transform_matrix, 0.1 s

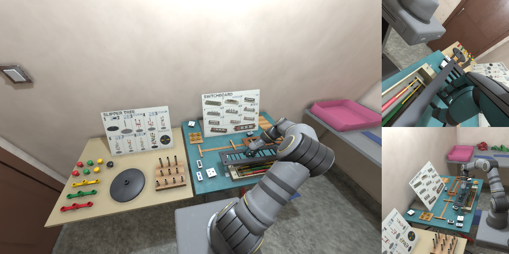R 355 -244 102, 1 1 -100, -1 100 1, 21, tips 13 23 104, 17 56 105, 3 56 105. Base. Head -10 44. Camera 20 144 694, 71 -12 -69, -17 -98 0
matrix: -1.000 -0.006 0.007 0.355 -0.006 1.000 0.006 -0.244 -0.007 0.006 -1.000 0.102; gripper: 0.021; thumb: 0.013 0.023 0.104; index: 0.017 0.056 0.105; middle: 0.003 0.056 0.105
base: 0.000 0.000 0.000
head: -0.173 0.766

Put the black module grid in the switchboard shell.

matrix: -1.000 -0.007 0.001 0.313 -0.007 1.000 0.005 -0.285 -0.002 0.005 -1.000 0.095; gripper: 0.006; thumb: 0.015 0.048 0.094; index: 0.017 0.039 0.099; middle: 0.003 0.046 0.101
